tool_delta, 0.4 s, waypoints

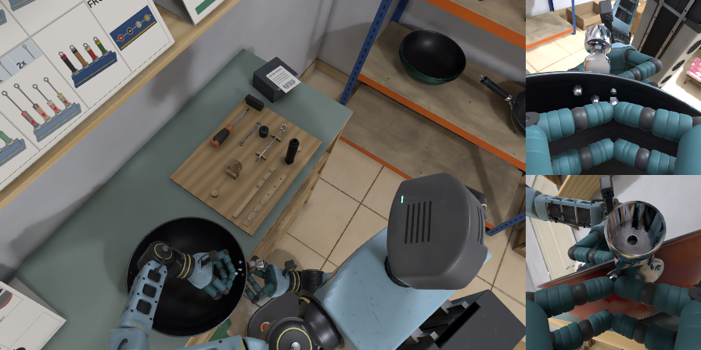R 31 1028 218, -95 -32 -5, -15 32 94, 0, tips 19 -7 109, 19 8 109, -19 6 110, -19 -7 113. L 10 1019 222, 83 56 -4, 8 -19 -98, 0, tips 19 7 109, 19 -7 109, -19 -6 109, -19 6 108. Base. Camera 1090, 8 88 46, 100 -9 0

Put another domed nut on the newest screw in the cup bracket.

R500500501500500500500t500503499i500495497m500498498r500502499 L500500500500500500500t500497498i500505497m500503498r500497498 B500500500
